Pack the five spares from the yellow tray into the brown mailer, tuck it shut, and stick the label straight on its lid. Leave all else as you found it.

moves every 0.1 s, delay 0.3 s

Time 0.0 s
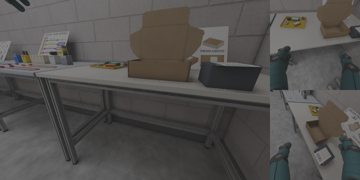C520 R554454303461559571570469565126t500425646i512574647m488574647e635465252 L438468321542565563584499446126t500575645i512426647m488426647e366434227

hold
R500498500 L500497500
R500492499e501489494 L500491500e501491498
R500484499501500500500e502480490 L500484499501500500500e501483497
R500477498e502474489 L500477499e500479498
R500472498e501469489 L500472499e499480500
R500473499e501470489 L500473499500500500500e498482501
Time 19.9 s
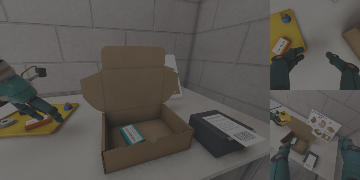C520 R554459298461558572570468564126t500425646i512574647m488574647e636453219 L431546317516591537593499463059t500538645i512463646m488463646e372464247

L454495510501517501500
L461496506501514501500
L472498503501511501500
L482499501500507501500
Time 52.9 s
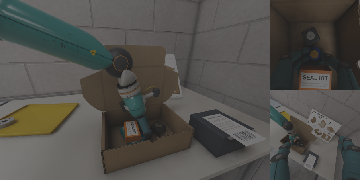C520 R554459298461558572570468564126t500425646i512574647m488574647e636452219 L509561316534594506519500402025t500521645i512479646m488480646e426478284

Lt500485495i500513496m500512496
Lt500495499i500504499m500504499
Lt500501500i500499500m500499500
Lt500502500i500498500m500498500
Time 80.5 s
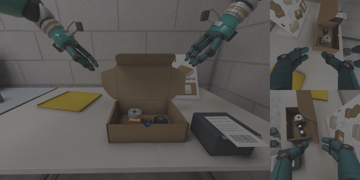C520 R555507346448583518512487598035t500474646i512526646m488526646e614470266 L458512347565576507513497401034t500526645i512475646m488474647e396466273

R504505504496500501500
hold
hold
R501500500
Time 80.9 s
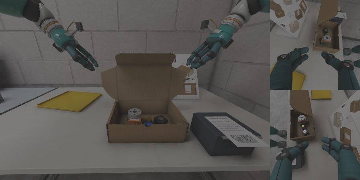C520 R559511349441581505511502599035t500474646i512526646m488526646e605473273 L458512347565576507513497401034t500526645i512475646m488474647e396466272

R501500500499500500500
hold
R500500501500500500500
hold
R496505501 L503504501
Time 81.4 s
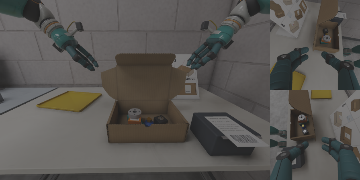C520 R559511349442581504510503599035t500474646i512526646m488526646e604473274 L458512347565576507513497401034t500526645i512475646m488474647e396466273

R489514502 L510513505
R484523503 L516522507
R481526503 L520526505
R483524501 L520523503
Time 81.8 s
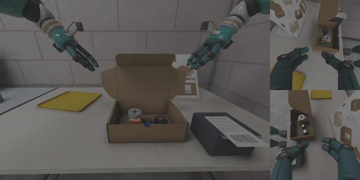C520 R558512350442581504511503599035t500474646i512526646m488526646e603474274 L458512347565576507513497401034t500526645i512475646m488474647e396466273

R486519500 L516518502
R491514500 L510512501
R495507500 L505506500
hold
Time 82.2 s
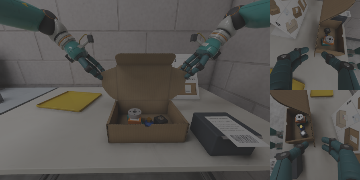C520 R551522351442581504510503599035t500474646i512526646m488526646e600479275 L466522349565576506513497401034t500526645i512475646m488474647e402472276

hold
hold
Rt500505500i500496500m500496500 Lt500496500i500504500m500505500
hold
